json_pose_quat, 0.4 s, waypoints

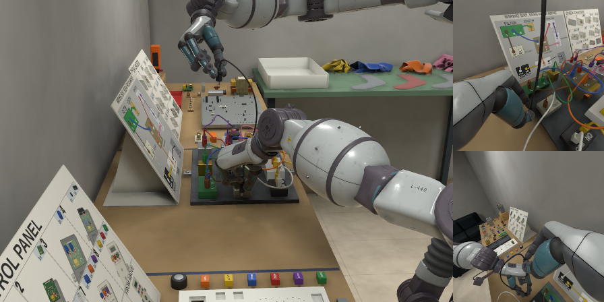R 625 -114 338, -45 54 -71, 77 64 -1, 0, tips 22 45 153, 24 73 156, 9 55 83. L 566 -48 66, -14 -42 -89, -96 27 2, 0, tips 21 -44 152, 25 -71 155, 9 -55 81. Base. Camera 658 1147 582, -4 -94 -34, -100 5 0
{"right": {"position": [0.625, -0.114, 0.338], "rotation": [0.347, -0.393, -0.836, -0.160], "gripper": 0.000, "thumb": [0.022, 0.045, 0.153], "index": [0.024, 0.073, 0.156], "middle": [0.009, 0.055, 0.083]}, "left": {"position": [0.566, -0.048, 0.066], "rotation": [0.188, 0.588, -0.775, 0.131], "gripper": 0.000, "thumb": [0.021, -0.044, 0.152], "index": [0.025, -0.071, 0.155], "middle": [0.009, -0.055, 0.081]}, "base": [0.000, 0.000, 0.000]}

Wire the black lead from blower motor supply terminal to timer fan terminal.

{"right": {"position": [0.615, -0.130, 0.326], "rotation": [0.348, -0.394, -0.836, -0.160], "thumb": [0.023, 0.049, 0.152], "index": [0.025, 0.067, 0.153], "middle": [0.009, 0.055, 0.082]}, "left": {"position": [0.559, -0.066, 0.157], "rotation": [0.187, 0.589, -0.776, 0.127], "thumb": [0.023, -0.059, 0.148], "index": [0.026, -0.055, 0.149], "middle": [0.009, -0.056, 0.079]}, "base": [0.000, 0.000, 0.001]}
